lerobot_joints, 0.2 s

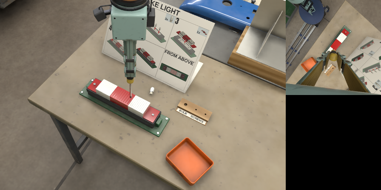R joints 19 29 104 0 47 41, 721 -232 273, 0 0 -100, 87 50 0, 30. Torso joints 148. Camera 286 -509 890, 49 26 -83, 51 -86 3
{"j1.pos": 18.6, "j2.pos": 29.2, "j3.pos": 104.1, "j4.pos": 0.1, "j5.pos": 46.8, "j6.pos": 41.4, "grip.pos": 17, "t1.pos": 147.8}

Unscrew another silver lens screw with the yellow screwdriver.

{"j1.pos": 19.7, "j2.pos": 29.5, "j3.pos": 103.5, "j4.pos": -0.2, "j5.pos": 46.9, "j6.pos": 61.4, "grip.pos": 12, "t1.pos": 147.8}
